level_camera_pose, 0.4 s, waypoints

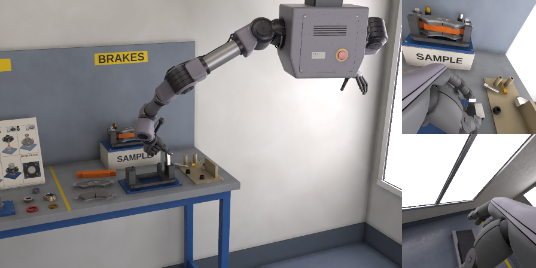R 787 605 2624, 0 100 3, 87 1 -49, 96, tips 15 -12 123, 26 105 124, 5 106 125, -16 106 122, -40 102 103. L -145 793 2182, 66 71 25, 54 -22 -81, 11, tips 16 -28 124, 22 -62 126, 5 -45 63, -12 -43 56, -28 -41 50. Base. Camera 1783, 0 31 95, 100 -1 0
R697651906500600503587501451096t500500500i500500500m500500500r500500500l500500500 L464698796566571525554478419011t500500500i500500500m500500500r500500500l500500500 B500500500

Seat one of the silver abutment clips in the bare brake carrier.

L465705794563571531555487418000t504480494i498521491l500501501
